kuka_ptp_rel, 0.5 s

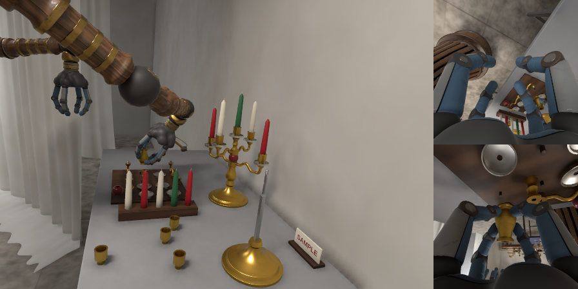R joints 11 54 -72 52 85 -85 -145, 679 69 99, -39 40 -83, -92 -8 39, 36, tips 0 -26 178, 26 -1 178, 1 30 178, -29 0 179. L joints 84 66 -100 132 66 -98 -83, 471 361 258, 0 -1 -100, 66 75 0, 59, tips 0 40 179, 39 0 179, 0 -39 179, -39 0 179. Torso joints 466. Camera 93 -936 468, 69 68 -24, 71 -69 11

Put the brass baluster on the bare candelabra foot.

R: PTP_REL {A1 22.25, A2 -5.81, A3 -3.19, A4 24.37, A5 -5.61, A6 -0.76, A7 18.96}
R: GRIP(21.3)
L: PTP_REL {A1 0.10, A2 0.02, A3 0.03, A4 -0.08, A5 0.06, A6 0.06, A7 -0.17}
L: GRIP(59.3)
